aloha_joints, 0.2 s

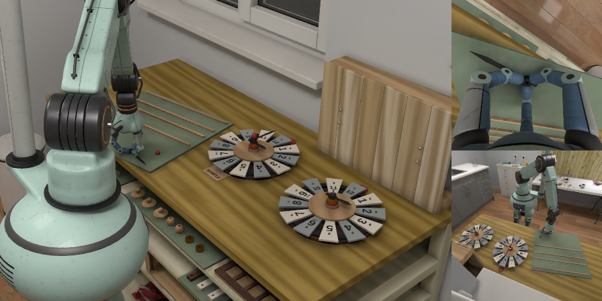R joints -51 54 100 -8 24 -33, 308 394 9, 0 0 -100, -2 100 0, 12, tips 0 -14 132, 12 7 132, -12 7 132. Torso joints 318. Base. Camera -432 -1060 974, 52 68 -51, 79 -61 0
[-0.882, 0.934, 1.749, -0.146, 0.414, -0.571, 0.08, 0.000, -0.014, 0.132, 0.012, 0.007, 0.132, -0.012, 0.007, 0.132, 0.318, 0.000, 0.000, 0.000]

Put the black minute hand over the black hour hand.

[-0.883, 0.924, 1.754, -0.145, 0.418, -0.572, 0.00, 0.000, -0.012, 0.131, 0.008, 0.004, 0.130, -0.008, 0.004, 0.130, 0.318, 0.000, 0.000, 0.000]
